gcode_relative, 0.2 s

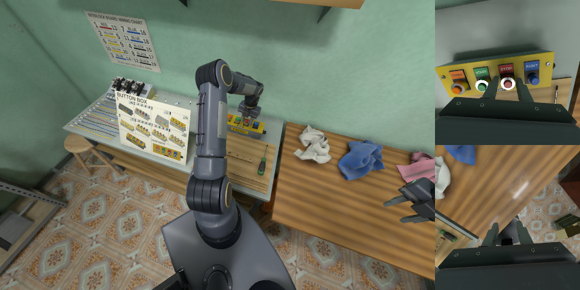R 523 -117 1036, 0 0 -100, -8 -100 0, 39. L 471 521 860, 0 0 -100, 45 -89 0, 38. Base. Head 60 55. Camera 9 64 1532, 29 49 -82, 86 -50 0

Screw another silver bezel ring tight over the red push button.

T2 G91 G1 X-0.1 Y-0.3 Z-0.3 A0.0 B0.1 C24.9 S38.3
